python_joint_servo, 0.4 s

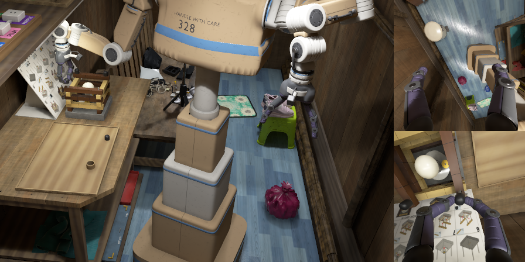R joints 11 12 92 95 -34 -110 -64, 97 -625 191, 0 0 -100, 100 8 0, 14, tips 0 -15 145, 0 16 145. L joints 129 45 -125 92 -84 26 -140, 400 393 467, 0 0 -100, 0 -100 0, 126, tips 0 75 146, 0 -74 147. Torso joints 733. Base. Camera 1413 493 1113, -77 -28 -57, -39 92 7
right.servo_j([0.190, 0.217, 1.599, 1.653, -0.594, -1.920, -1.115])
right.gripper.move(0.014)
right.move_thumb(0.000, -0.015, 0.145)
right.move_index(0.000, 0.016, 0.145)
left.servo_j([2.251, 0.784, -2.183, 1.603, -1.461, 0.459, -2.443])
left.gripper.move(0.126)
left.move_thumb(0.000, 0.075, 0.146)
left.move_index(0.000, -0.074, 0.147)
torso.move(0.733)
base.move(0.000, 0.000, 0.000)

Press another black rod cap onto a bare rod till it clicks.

right.servo_j([0.182, 0.187, 1.601, 1.666, -0.596, -1.904, -1.111])
right.gripper.move(0.000)
right.move_thumb(0.000, 0.008, 0.134)
right.move_index(0.000, -0.018, 0.127)
